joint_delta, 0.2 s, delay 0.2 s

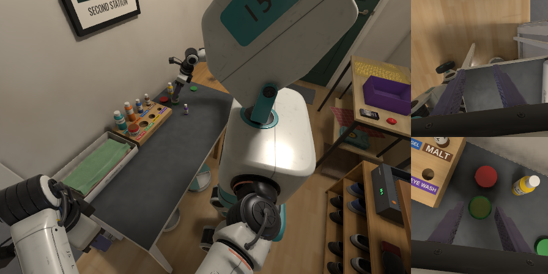R joints 101 83 -103 106 82 -67 23, 487 -446 68, 37 1 -93, 3 -100 0, 59. L joints 105 67 -86 107 -79 105 -62, 413 343 179, 0 0 -100, 97 -23 1, 52. Torso joints 342. Base. Camera 137 394 728, 12 -65 -75, -97 -24 5

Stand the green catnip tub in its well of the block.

R500485451486486548510500 L499501499501499498500500 T501 B500500500
